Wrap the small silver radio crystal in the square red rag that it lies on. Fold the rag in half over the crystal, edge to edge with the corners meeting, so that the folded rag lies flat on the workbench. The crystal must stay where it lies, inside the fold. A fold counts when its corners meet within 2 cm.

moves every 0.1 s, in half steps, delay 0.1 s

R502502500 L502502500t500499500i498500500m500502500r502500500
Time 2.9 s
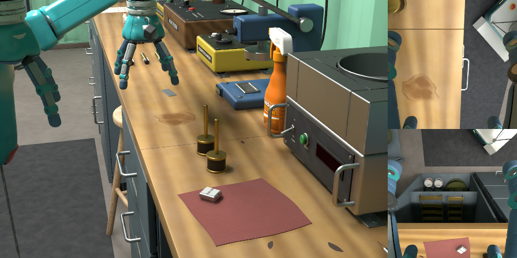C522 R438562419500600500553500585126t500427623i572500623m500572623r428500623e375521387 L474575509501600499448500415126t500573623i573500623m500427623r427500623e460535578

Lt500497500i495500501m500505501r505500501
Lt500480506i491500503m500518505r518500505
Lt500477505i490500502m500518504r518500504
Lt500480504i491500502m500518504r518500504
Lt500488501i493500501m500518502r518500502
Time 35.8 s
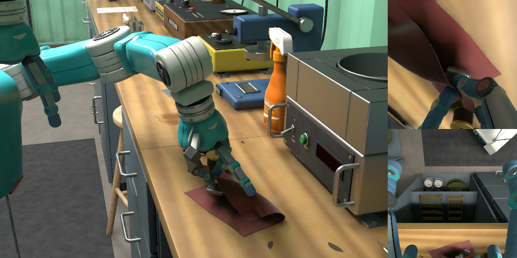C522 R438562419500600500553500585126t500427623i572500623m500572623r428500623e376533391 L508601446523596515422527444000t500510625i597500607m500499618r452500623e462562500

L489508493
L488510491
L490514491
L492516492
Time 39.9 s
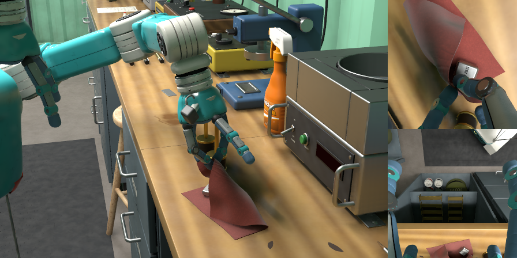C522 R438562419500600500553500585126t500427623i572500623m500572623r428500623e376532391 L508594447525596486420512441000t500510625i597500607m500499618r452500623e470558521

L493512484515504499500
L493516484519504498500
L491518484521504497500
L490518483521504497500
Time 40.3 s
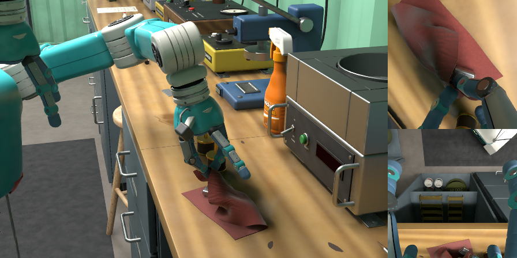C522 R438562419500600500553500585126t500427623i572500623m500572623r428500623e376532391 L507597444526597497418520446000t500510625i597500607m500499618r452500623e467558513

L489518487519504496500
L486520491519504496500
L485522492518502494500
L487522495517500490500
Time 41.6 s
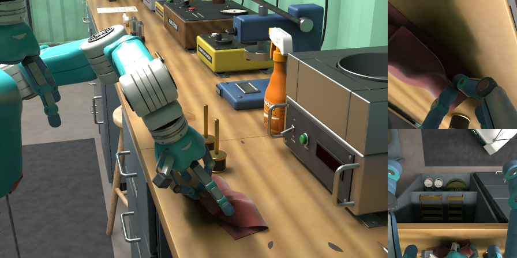C522 R438562419500600500553500585126t500427623i572500623m500572623r428500623e376532391 L502605441535591521420541456000t500510625i597500607m500499618r452500623e460562498

Lm500491503r483500498
Lm500491501r483500496
Lt500499500m500490502r483500495
Lm500489502r483500494
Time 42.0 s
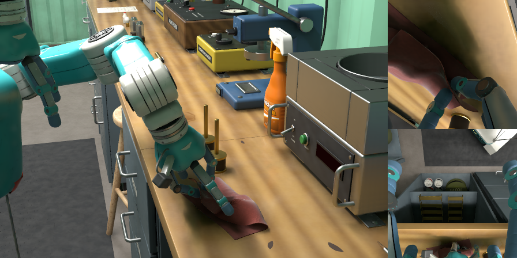C522 R438562419500600500553500585126t500427623i572500623m500572623r428500623e376532391 L502605441535591521420540456005t500507623i597500607m500489621r436500622e460562498

Lm500488503r485500494
Lm500488502r488500494
Lm500488501r490500495
Lm500489501r493500497
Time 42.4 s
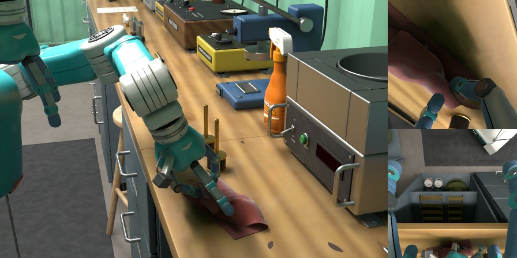C522 R438562419500600500553500585126t500427623i572500623m500572623r428500623e376532391 L502605441535591521420540456017t500507623i597500607m500476624r418500616e460562498

Lm500488500r495500498
Lm500488500r495500497
Lm500488499r495500497
L500502498502508499500m500489499r495500497
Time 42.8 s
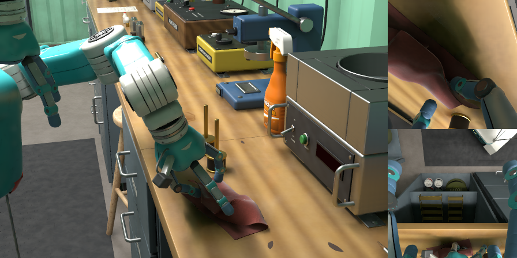C522 R438562419500600500553500585126t500427623i572500623m500572623r428500623e376532391 L502605441535591521420540456031t500507623i597500607m500463624r410500612e460562498

L503504495503516495500m500493499r495500497
L506506493502524492500r495500497
L506508491502532492500r496500497
L509508490502534490500
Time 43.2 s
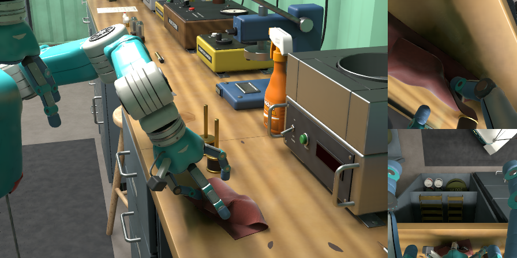C522 R438562419500600500553500585126t500427623i572500623m500572623r428500623e376532391 L502606440540590518417544466040t500507623i597500607m500453623r404500608e461561500

L509506488500534490500
L511506488500534492500r497500497
L513506489500534492500
L513504489500534490500
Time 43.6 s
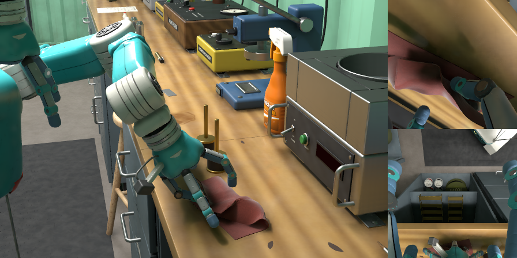C522 R438562419500600500553500585126t500427623i572500623m500572623r428500623e376532391 L504607437550586507414550489041t500507623i597500607m500452623r403500608e463560504

L513504489500532492500r499500499
L512502491499526494500
L508502492499520494500
L505502497501512496500
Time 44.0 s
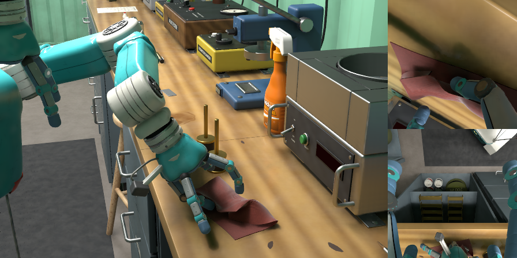C522 R438562419500600500553500585126t500427623i572500623m500572623r428500623e376532391 L507607434556583494418556509041t500507623i597500607m500452623r400500605e466560508

L502502500500504500500
hold
hold
hold
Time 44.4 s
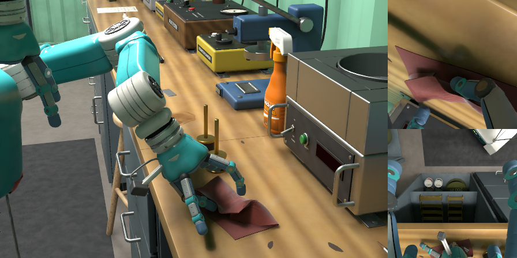C522 R438562419500600500553500585126t500427623i572500623m500572623r428500623e376532391 L508607433556582491419557513041t500507623i597500607m500452623r400500605e466560510

hold
Lt500497499m500513501
Lm500507503
Lt500498499m500510502
Lt500499499m500511501
Lm500513499
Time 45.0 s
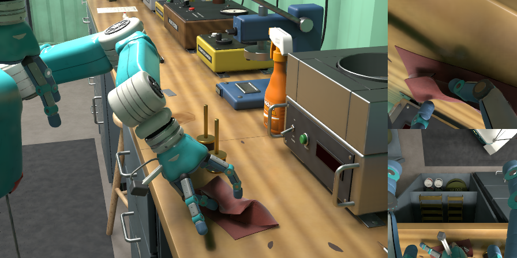C522 R438562419500600500553500585126t500427623i572500623m500572623r428500623e376532391 L508607433556582491419557513029t500504622i597500607m500462625r400500605e466560510

Lm500513499
Lm500513498
Lm500512498
Lm500512498
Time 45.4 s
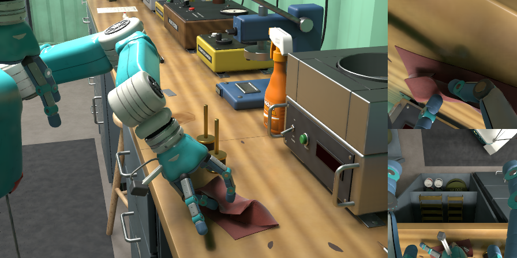C522 R438562419500600500553500585126t500427623i572500623m500572623r428500623e376532391 L508607433556582491419557513013t500504621i597500607m500477624r400500605e466560510

Lm500512497
Lm500512497
Lm500512496
Lm500512495
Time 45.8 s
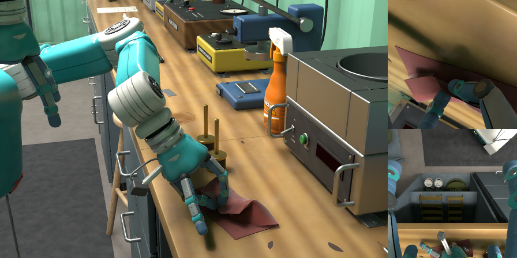C522 R438562419500600500553500585126t500427623i572500623m500572623r428500623e376532391 L508607433556582491419557513001t500504621i597500607m500490622r400500605e466560510

Lm500512495
Lm500510495
L498500501506500501500
L495500505514498503500
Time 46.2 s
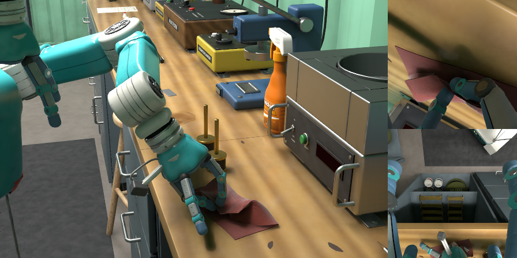C522 R438562419500600500553500585126t500427623i572500623m500572623r428500623e376532391 L508607433556582492419557513000t500506622i597500607m500493622r400500605e466560510

L490500506519496505500
L488498509523496505500
L488498509525498506500
L488498509527498506500
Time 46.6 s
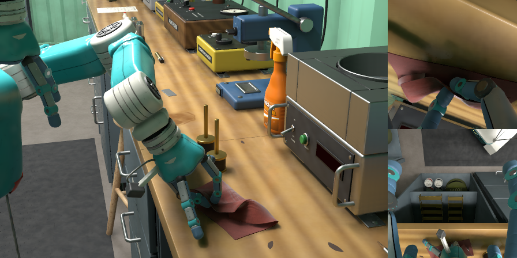C522 R438562419500600500553500585126t500427623i572500623m500572623r428500623e376532391 L505607435553584506417551520000t500506622i597500607m500493622r400500605e463560504

L488500509527496506500
L488500507525496506500
L490500508521496505500
L492506506518498504500i501500499
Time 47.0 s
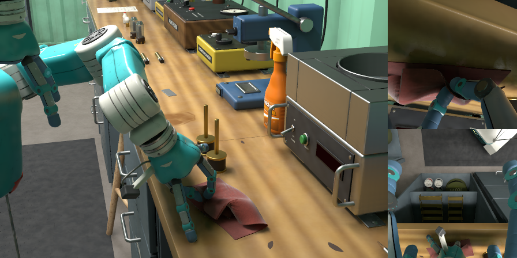C522 R438562419501600499553500585126t500427623i572500623m500572623r428500623e376532391 L502606437549584523414543526000t500506622i598500606m500493621r400500605e458561496

L495510505512500503500
hold
L500514502508504502500i498500502
Li497500503
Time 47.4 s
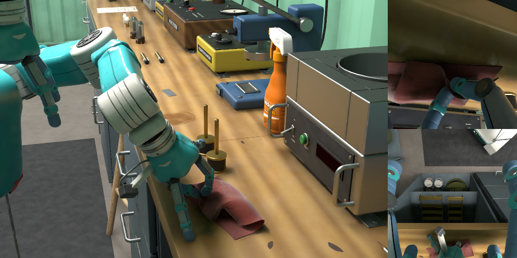C522 R438562419501600500553500585126t500427623i572500623m500572623r428500623e376532391 L502605438548584527413541526000t500506623i600500605m500493621r400500605e456562493

Li495500504
hold
L498512501506502499500
L499512504499500498500i495500505
L501510504491500496500i494500505
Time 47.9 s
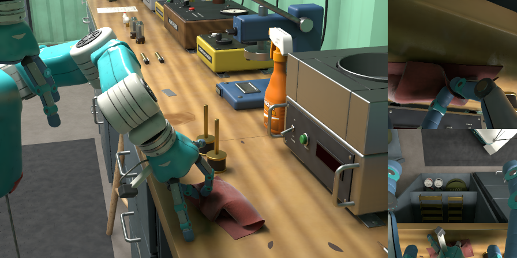C522 R438562419501600500553500585126t500427623i572500623m500572623r428500623e376533391 L501605438548584526413542526000t500506623i599500606m500493621r400500605e456562493

L503504505481498492500
L503496505472494489500i497500502
L503492505469492491500i501500499
L505492505469492493500i504500497
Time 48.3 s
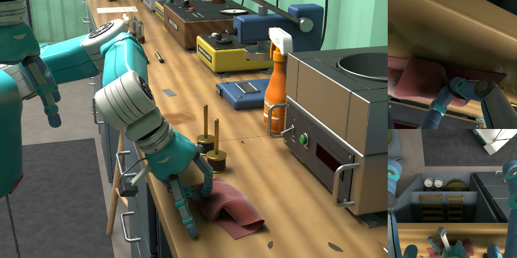C522 R438562419500600500553500585126t500427623i572500623m500572623r428500623e376533391 L502605438552584515415550517000t500506622i594500610m500493621r400500605e461559502

L505492503470490497500i504500497
L505494503471490499500
L507494504473488500500
L509492506475488502500
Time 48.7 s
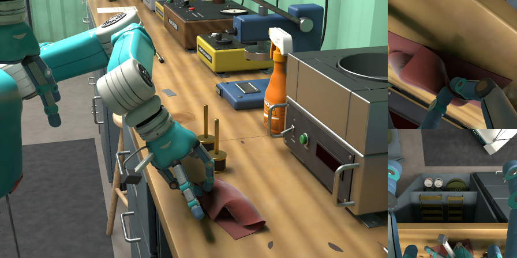C522 R438562419501600500553500585126t500427623i572500623m500572623r428500623e376532391 L503603439554584499416554499000t500506623i598500607m500493621r400500605e465557511

L509492506476490507500
L509492504477490511500
L509492504480488514500
L513492505482486514500
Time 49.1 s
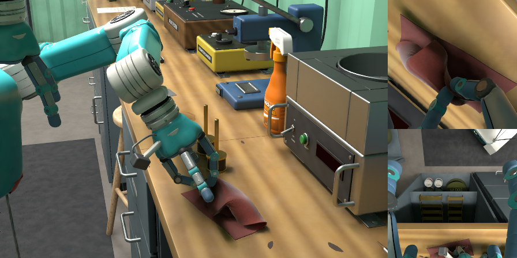C522 R438562419501600500553500585126t500427623i572500623m500572623r428500623e376532391 L504601439551585488414548482000t500506623i598500606m500493621r400500605e468557518

L513490505482484516500
L517490508483484519500
L518490510483482521500
L518492510483482521500
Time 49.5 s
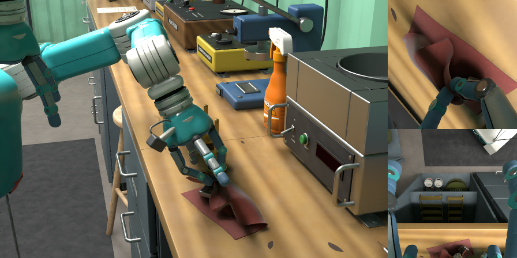C522 R438562419501600500553500585126t500427623i572500623m500572623r428500623e376532391 L507599440541589482412534466000t500506623i598500606m500494621r400500605e470558521

L521492509483482521500
L522492509483480521500
L522494511483482521500
L522496511483482519500
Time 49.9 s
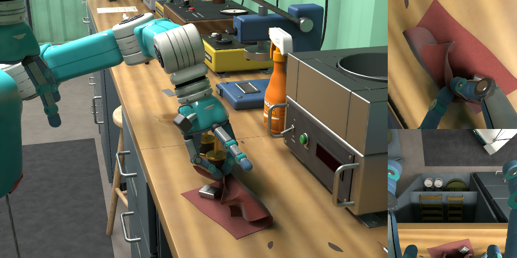C522 R438562419501600500553500585126t500427623i572500623m500572623r428500623e376532391 L511597442530592475415514450000t500506623i598500606m500494621r400500605e471560523

L524496512484482517500
L525496514484482517500
L527496515484482517500
L529498515484482517500
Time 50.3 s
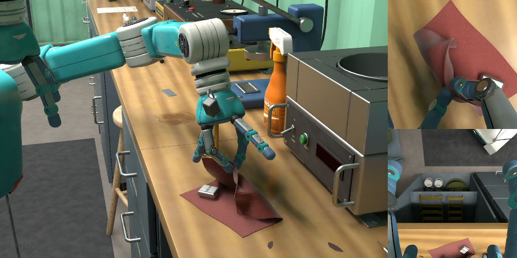C522 R438562419501600500553500585126t500427623i572500623m500572623r428500623e376532391 L516595445521592467422495438000t500506623i598500606m500494621r400500605e472562525

L526500512486484515500
L518500510489488510500
L509500506495494505500
hold
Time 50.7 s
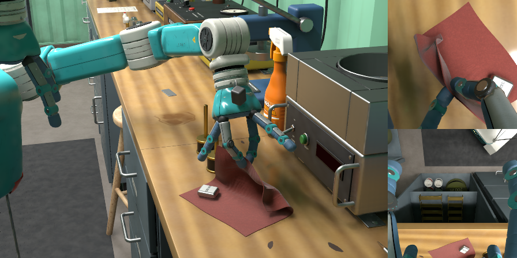C522 R438562419500600500553500585126t500427623i572500623m500572623r428500623e376532391 L521595447515590459431480430000t500506623i598500606m500494621r400500605e473564527

hold
hold
hold
hold
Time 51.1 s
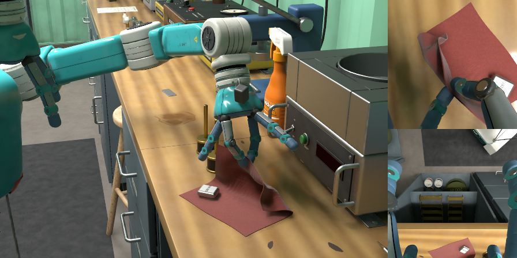C522 R438562419500600500553500585126t500427623i572500623m500572623r428500623e376532391 L522595448515590459432479430000t500506623i598500606m500494621r400500605e474564527

hold
hold
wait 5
L504496493492490498500
L507490487486482499500
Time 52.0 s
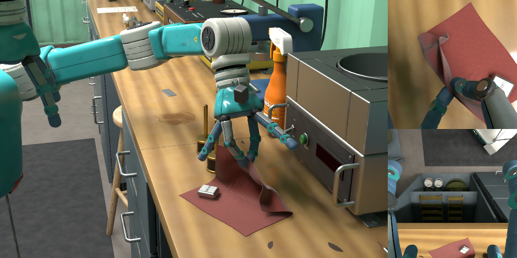C522 R438562419500600500553500585126t500427623i572500623m500572623r428500623e376532391 L522594447516590458432479430000t500506623i598500606m500494621r400500605e474564527

L508488485486480497500
L506490483491484496500
L495496476499492494500
L482504471508498492500
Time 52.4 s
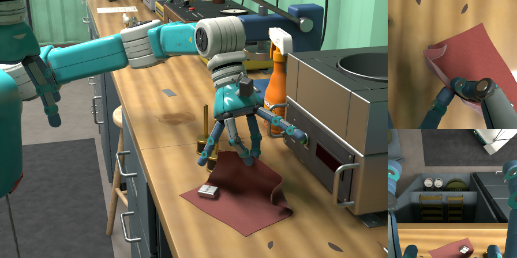C522 R438562419500600500553500585126t500427623i572500623m500572623r428500623e376532391 L523592443523585454441475423000t500506623i598500606m500494621r400500605e474564528

L465510465514498493500
L451512464515498497500
L446514469510494500500
L449512480505490503500
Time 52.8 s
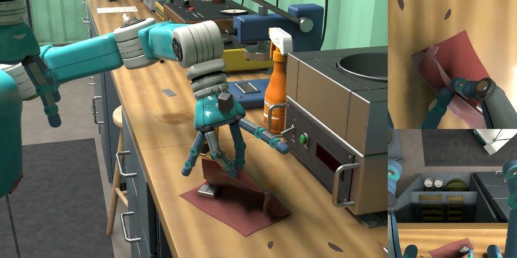C522 R438562419500600500553500585126t500427623i572500623m500572623r428500623e376532391 L514594436527588462442484420000t500507623i598500606m500494621r400500605e471562522

L469512493505496505500
L489508502508504502500
L497508505510512500500
L499508504511520498500
